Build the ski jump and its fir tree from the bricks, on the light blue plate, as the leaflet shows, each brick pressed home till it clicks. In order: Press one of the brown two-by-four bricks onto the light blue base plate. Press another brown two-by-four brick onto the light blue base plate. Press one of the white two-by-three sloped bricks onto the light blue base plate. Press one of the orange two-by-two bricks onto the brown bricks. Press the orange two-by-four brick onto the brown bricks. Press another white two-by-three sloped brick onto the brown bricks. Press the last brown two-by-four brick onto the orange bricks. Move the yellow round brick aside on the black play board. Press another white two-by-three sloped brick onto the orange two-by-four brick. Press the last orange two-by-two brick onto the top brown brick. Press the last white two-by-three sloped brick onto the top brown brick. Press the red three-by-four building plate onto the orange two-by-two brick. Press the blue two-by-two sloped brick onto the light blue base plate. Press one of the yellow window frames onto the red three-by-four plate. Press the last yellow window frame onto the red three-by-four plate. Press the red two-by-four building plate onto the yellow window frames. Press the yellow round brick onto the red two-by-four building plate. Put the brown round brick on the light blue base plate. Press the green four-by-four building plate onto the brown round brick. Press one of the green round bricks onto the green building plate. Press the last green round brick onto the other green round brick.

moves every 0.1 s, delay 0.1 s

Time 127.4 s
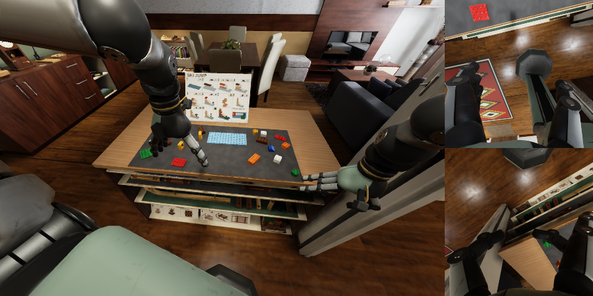C545 R585606298501600500415501553041t500467633i523599632m500526629r477599632e625511239 L469577318499600500592501462126t500576645i523426647m500426647r477426647e399490290 E522544

Rt500501498m500500501
Rt500502497i500504496m500502501r500504496
Rt500502498m500502500
R500499498m500502500 L500499498
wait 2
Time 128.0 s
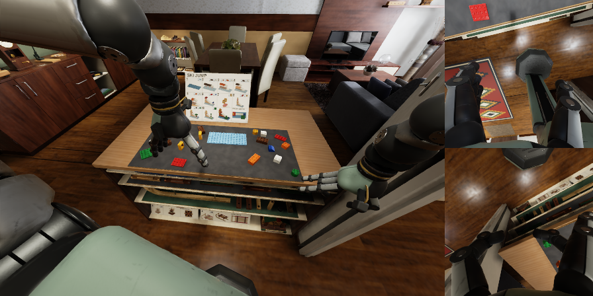C545 R585606297501600499415501553044t500469629i523599632m500530631r477599632e625511239 L469577317499600500592501462126t500576645i523426647m500426647r477426647e399490290 E522544

L500499499
R500497499 L500497499
R500491499e499492501 L500491499e500492501
R500483499e499484502 L500483499e500484501
R499477499e499479501 L500477499e501479500
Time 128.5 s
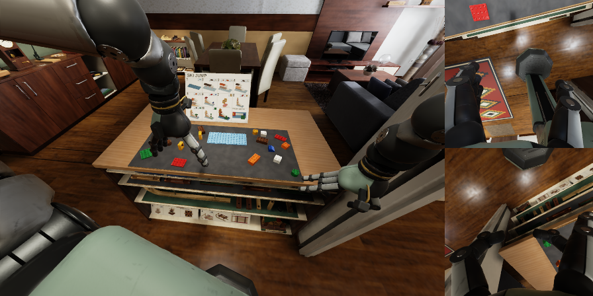C545 R585605297501600499415501553044t500469629i523599632m500530631r477599632e625509238 L469576317499600500592501462126t500576645i523426647m500426647r477426647e399489289 E522545

R499475499e499479500 L500475499e501479498
R500477499e499480500 L500477499e501480499
R500482499e500482502 L500482499e501481501
R500482499e500482502 L500482499e501481502
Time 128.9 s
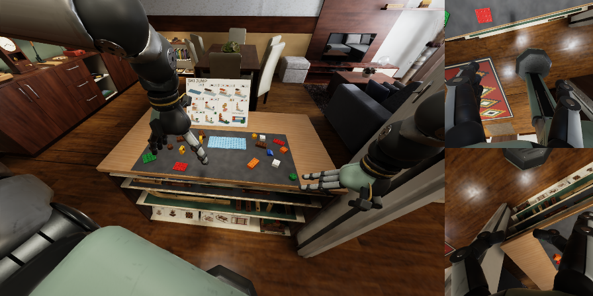C545 R585603297501600500415501553044t500469629i523599632m500530631r477599632e625509238 L470575318499600500592501462126t500576645i523426647m500426647r477426647e400488289 E522544

R500481499e500482502 L500481499e500481502
R500480499e500481501 L499480498e500481501
R499480499e500481502 L499480498e500480501
R499479498e500480502 L500479499e501479501
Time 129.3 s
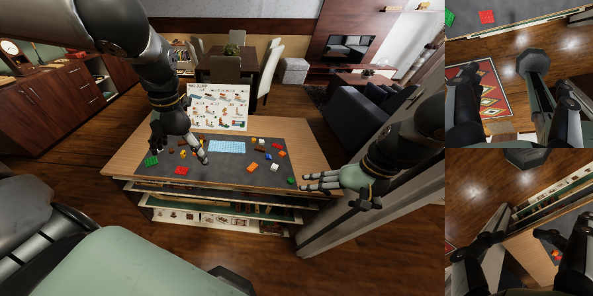C545 R585604297501600500415501553044t500469629i523599632m500530631r477599632e625510238 L469575317499600500592501462126t500576645i523426647m500426647r477426647e399489289 E522544

R500481499e500481502 L500482499e501480502
R500487499e500484503 L500488499e501483504
L500494499e501491504
Le500498502
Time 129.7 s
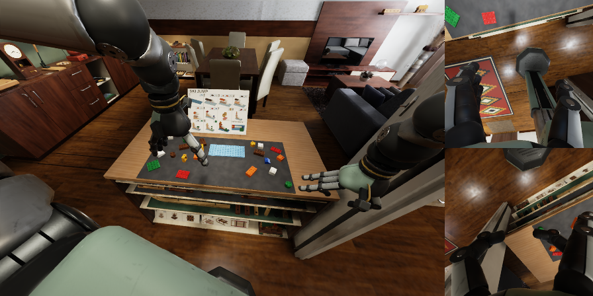C545 R585606297501600500415501553044t500469629i523599632m500530631r477599632e625511239 L470577318499600500592501462126t500576645i523426647m500426647r477426647e399490290 E522544

hold
hold
hold
B501501501
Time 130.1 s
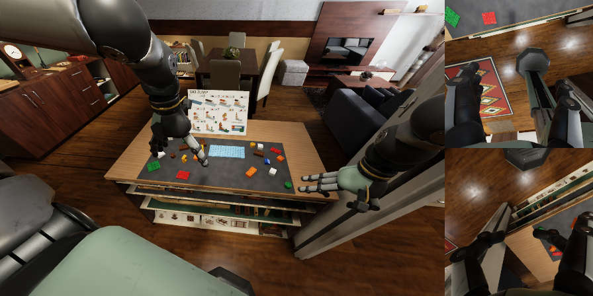C545 R585606297501600500415501553044t500469629i523599632m500530631r477599632e625511239 L469577317499600500592501462126t500576645i523426647m500426647r477426647e399490290 E522544

B504505506
B510513515
B516522525
B522531534
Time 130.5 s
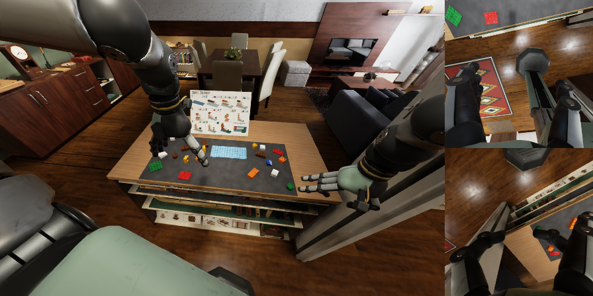C544 R585606298500600500415500553044t500469629i523599632m500530631r477599632e624511241 L469576318499600501592502461126t500576645i523426647m500426647r477426647e398490292 E522544

B528539542
B532544548
B534549554
B536552557
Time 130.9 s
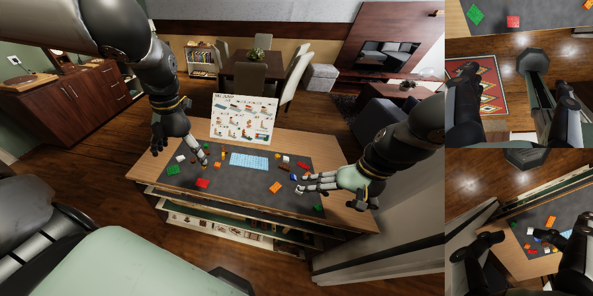C545 R585606298501600499415501553044t500469629i523599632m500530631r477599632e622511244 L469577318499600500592501462126t500576645i523426647m500426647r477426647e396490290 E522544

B537554560
B536553559
B537553559
B534548553
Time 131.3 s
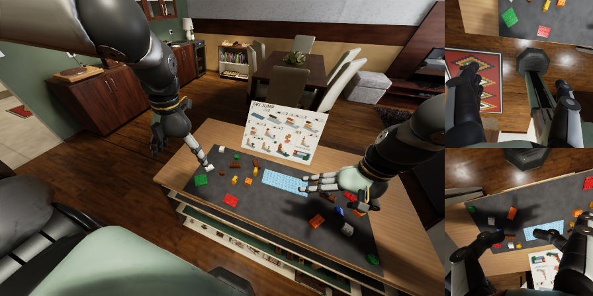C545 R585606297500600500415501553044t500469629i523599632m500530631r477599632e623511244 L469577317499600500592501462126t500576645i523426647m500426647r477426647e395490291 E522544

B530543548
B527537542
B523531535
B516523525
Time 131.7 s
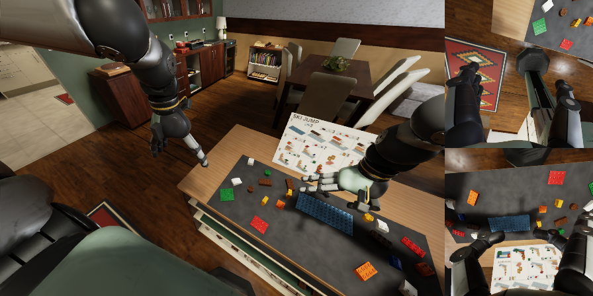C545 R585605297501600499415501553044t500469629i523599632m500530631r477599632e626511237 L470577317499600500592500462126t500576645i523426647m500426647r477426647e400490289 E522544

L502499498500500500500 B510513515
hold
hold
hold
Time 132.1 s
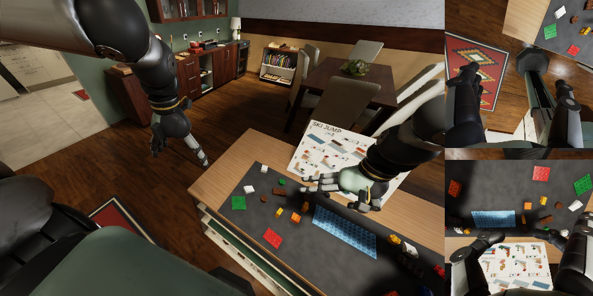C545 R586605296501600499415501553044t500469629i523599632m500530631r477599632e627511237 L470577317500600500592500462126t500576645i523426647m500426647r477426647e400490288 E522544

hold
hold
hold
hold
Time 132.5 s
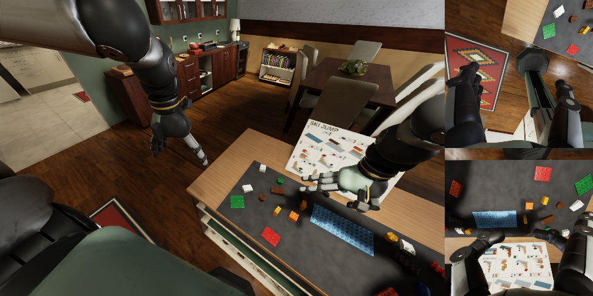C545 R585605297501600499415501553044t500469629i523599632m500530631r477599632e625511239 L469577318499600500592500462126t500576645i523426647m500426647r477426647e399490290 E522544

hold
hold
hold
E497500
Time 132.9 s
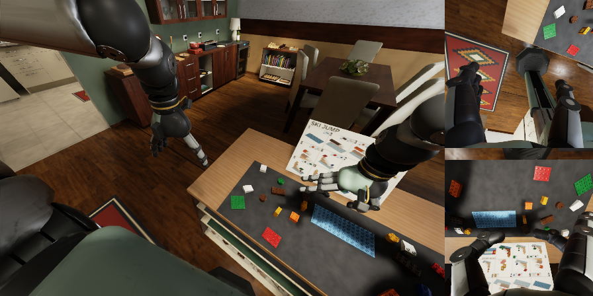C545 R585605297501600500415501553044t500469629i523599632m500530631r477599632e625511239 L469577317499600500592500462126t500576645i523426647m500426647r477426647e399490290 E522544

E481501
E452503
E417505
E388507
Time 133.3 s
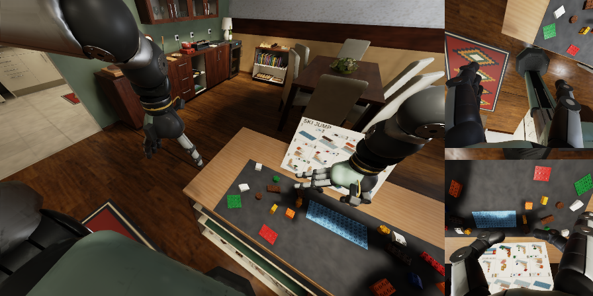C545 R576605307501600500410501543044t500469629i523599632m500530631r477599632e623511253 L459577313499600500596500473126t500576645i523426647m500426647r477426647e392490278 E516545

E370508
E366508
E376507
E400505
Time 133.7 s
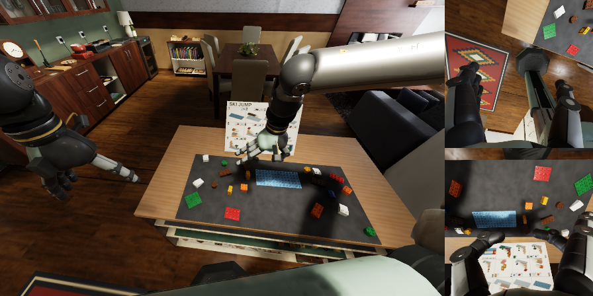C547 R523605335501600500401501490044t500469629i523599632m500530631r477599632e590510314 L419576280500600500596500527126t500576645i523426647m500426647r477426647e381489215 E484547

E435504
hold
hold
hold
